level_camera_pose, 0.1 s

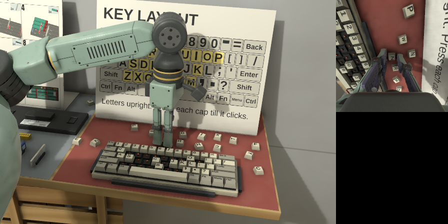R 11 448 661, 0 100 0, 33 0 94, 24. Camera 474, 2 50 86, 100 -4 0
R503612415500600500533500594024

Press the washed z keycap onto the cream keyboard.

hold
